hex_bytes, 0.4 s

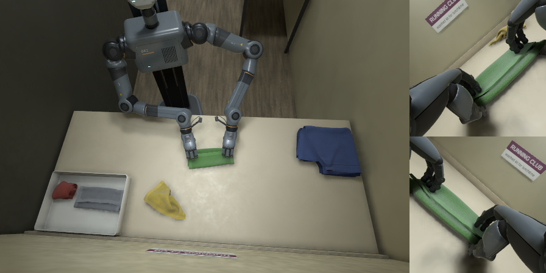R -105 1173 394, 6 97 -23, 17 -24 -96, 42, tips 17 20 123, 26 78 124, 6 80 124, -15 78 121. L 78 1175 402, -4 97 -24, 13 24 96, 33, tips 17 -25 122, 26 -74 124, 6 -76 124, -15 -73 121. Base. Camera 1196, -3 92 39, 100 4 0

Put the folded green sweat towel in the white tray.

80880380A7AB7F97FACE98038967E97E877A7F480079480081279B8018067FD80B848801806DC08087867EE7F686C7F180084D7FF8078437FF800800800
